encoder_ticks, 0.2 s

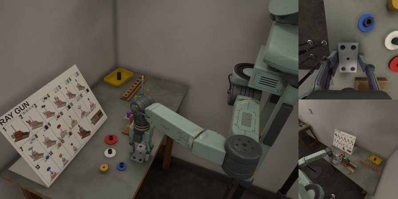R joints -102 94 92 121 87 87 67, 536 278 790, 0 0 -100, 100 8 0, 58. Torso joints 614. Base. Camera 244 870 1571, 33 -72 -61, -89 -45 6
886,3119,3093,3422,3043,3034,2810,58,614,0,0,2048

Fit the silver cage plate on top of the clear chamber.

886,3118,3093,3422,3043,3034,2810,45,614,0,0,2048
